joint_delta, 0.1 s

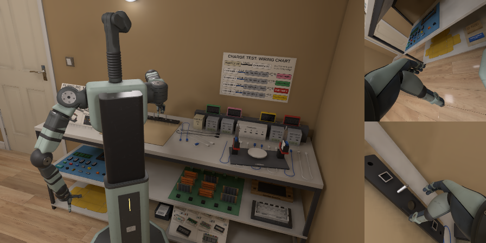R joints 97 8 -13 57 8 -7 30, 649 -393 845, 1 0 -100, 78 -63 1, 66, tips 13 0 105, 20 78 106, 6 79 106, -8 33 55. L joints 154 146 -44 65 -26 -1 -131, 167 304 527, 1 -2 -100, -100 0 -1, 81, tips 13 10 103, 18 -89 104, 3 -90 105, -11 -90 102. Torso joints 783. Base. Camera -1184 138 1620, 85 -34 -40, -35 -94 3

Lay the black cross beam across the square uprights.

R473503505477499499503499t500501500i500500500m500499500r500500499 Lt500500500 B500500500
